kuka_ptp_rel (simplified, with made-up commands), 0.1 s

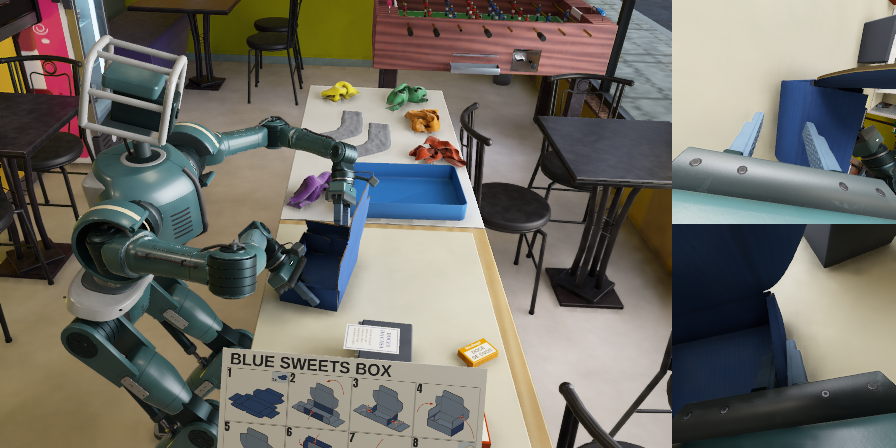R joints 102 23 -113 127 -134 86 -61, 443 -70 40, 69 -7 -72, -12 -99 -2, 9. L joints 74 60 -70 102 111 -69 26, 474 181 82, 8 -63 -77, -22 -77 60, 53. Torso joints 270. Base. Camera 626 -1171 964, -10 84 -54, 99 14 3

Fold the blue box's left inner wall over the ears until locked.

R: PTP_REL {A1 0.02, A2 0.00, A3 0.02, A4 -0.06, A5 0.06, A6 -0.04, A7 -0.06}
R: GRIP(0.0)
L: PTP_REL {A1 0.87, A2 -0.43, A3 -1.19, A4 3.32, A5 -6.04, A6 3.38, A7 3.78}
L: GRIP(46.3)
